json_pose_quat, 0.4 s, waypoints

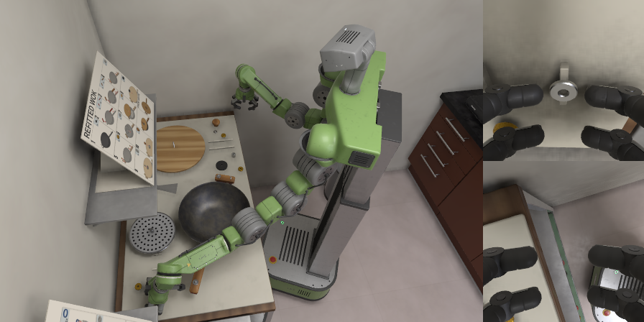R 477 -343 122, 4 -19 -98, -98 -19 0, 36, tips 18 -26 131, 18 26 130, -18 26 131, -18 -26 130. L 533 672 24, 35 17 -92, -44 90 0, 29, tips 18 23 131, 18 -23 130, -18 -23 130, -18 23 131. Base. Camera 133 952 1327, 16 -61 -78, -96 -29 2
{"right": {"position": [0.477, -0.343, 0.122], "rotation": [0.064, 0.768, -0.633, 0.076], "gripper": 0.036, "thumb": [0.018, -0.026, 0.131], "index": [0.018, 0.026, 0.130], "middle": [-0.018, 0.026, 0.131], "ring": [-0.018, -0.026, 0.130]}, "left": {"position": [0.533, 0.672, 0.024], "rotation": [0.194, -0.222, 0.955, 0.045], "gripper": 0.029, "thumb": [0.018, 0.023, 0.131], "index": [0.018, -0.023, 0.130], "middle": [-0.018, -0.023, 0.130], "ring": [-0.018, 0.023, 0.131]}, "base": [0.000, 0.000, 0.000]}

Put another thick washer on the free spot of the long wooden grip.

{"right": {"index": [0.018, 0.025, 0.130]}, "left": {"gripper": 0.017, "thumb": [0.018, 0.021, 0.130], "index": [0.018, -0.015, 0.130], "middle": [-0.018, -0.015, 0.129], "ring": [-0.018, 0.015, 0.130]}}
